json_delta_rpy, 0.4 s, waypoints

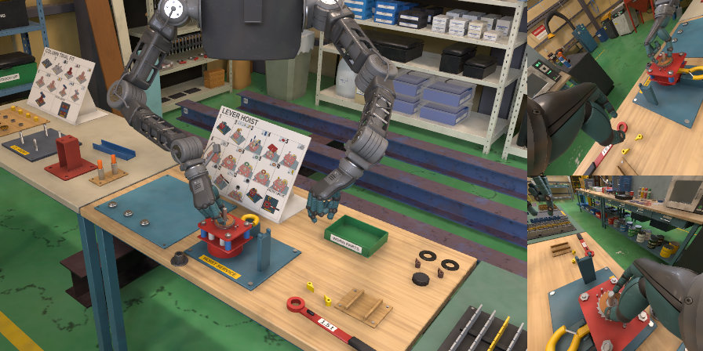R 507 -96 117, -6 50 -87, 99 -5 -10, 20, tips 16 23 124, 15 71 125, 6 45 62, -10 43 55. L 667 165 215, -1 0 -100, -32 95 1, 17, tips 15 -25 125, 15 -70 125, 6 -43 74, -10 -40 66. Base. Camera 1833 -68 947, -88 6 -46, 6 100 2

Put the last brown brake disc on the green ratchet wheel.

{"right": {"position": {"x": -5.3, "y": 0.8, "z": -1.1}, "rotation": {"roll": -0.3, "pitch": -2.2, "yaw": 0.0}, "grip": 0.05, "thumb": {"thumb_x": 0.0, "thumb_y": 7.0, "thumb_z": -1.0}, "index": {"index_x": 1.0, "index_y": -6.0, "index_z": -1.0}, "middle": {"middle_x": 0.0, "middle_y": 0.0, "middle_z": 0.8}, "ring": {"ring_x": 0.0, "ring_y": -1.0, "ring_z": 0.8}}, "left": {"position": {"x": 0.1, "y": 0.0, "z": 0.1}, "rotation": {"roll": 0.2, "pitch": -0.2, "yaw": 0.6}, "thumb": {"thumb_x": -0.1, "thumb_y": -0.3, "thumb_z": 0.0}, "index": {"index_x": -0.3, "index_y": 0.6, "index_z": -0.1}, "middle": {"middle_x": -0.1, "middle_y": -0.2, "middle_z": -0.4}, "ring": {"ring_x": 0.0, "ring_y": 0.0, "ring_z": -0.1}}, "base": {"forward": 0.0, "left": -0.1, "turn_left": 0.0}}
